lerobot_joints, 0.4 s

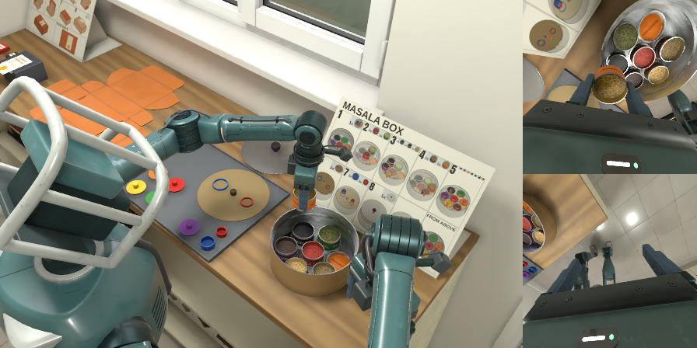R joints 115 49 -92 98 -71 105 -129, 442 -237 290, 0 0 -100, 0 -100 0, 110. L joints 82 29 -70 75 79 -103 6, 555 176 148, 0 0 -100, -61 -79 0, 55. Torso joints 399. Base. Camera 86 -553 1035, 31 65 -69, 90 -43 0
{"right_j1.pos": 115.2, "right_j2.pos": 49.3, "right_j3.pos": -91.7, "right_j4.pos": 98.3, "right_j5.pos": -70.8, "right_j6.pos": 104.6, "right_j7.pos": -128.6, "right_grip.pos": 100, "left_j1.pos": 82.0, "left_j2.pos": 29.0, "left_j3.pos": -70.4, "left_j4.pos": 74.7, "left_j5.pos": 78.8, "left_j6.pos": -103.2, "left_j7.pos": 5.7, "left_grip.pos": 50, "t1.pos": 398.8, "forward.pos": 0.0, "left.pos": 0.0, "turn_left.pos": 0.0}

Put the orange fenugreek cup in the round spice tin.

{"right_j1.pos": 115.2, "right_j2.pos": 49.3, "right_j3.pos": -91.7, "right_j4.pos": 98.3, "right_j5.pos": -70.8, "right_j6.pos": 104.6, "right_j7.pos": -128.6, "right_grip.pos": 100, "left_j1.pos": 84.9, "left_j2.pos": 11.8, "left_j3.pos": -73.0, "left_j4.pos": 58.1, "left_j5.pos": 77.0, "left_j6.pos": -100.6, "left_j7.pos": 6.7, "left_grip.pos": 45, "t1.pos": 398.5, "forward.pos": 0.0, "left.pos": 0.0, "turn_left.pos": 0.0}
